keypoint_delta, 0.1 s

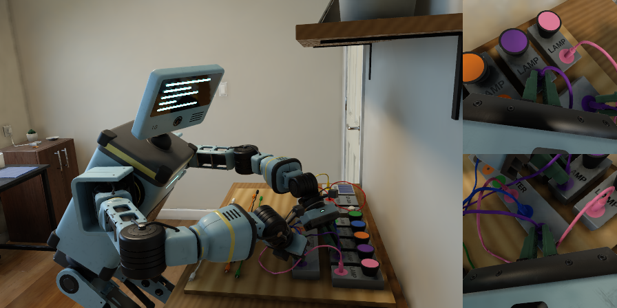R 159 559 974, 44 74 51, 77 -1 -64, 11. L 275 558 1018, 35 73 -59, -86 1 -51, 11. Base. Camera 631, -1 25 97, 100 6 0

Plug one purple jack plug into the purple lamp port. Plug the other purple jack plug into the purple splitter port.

R501502500506502493490502507 L499516501508502506489502495 B500500500
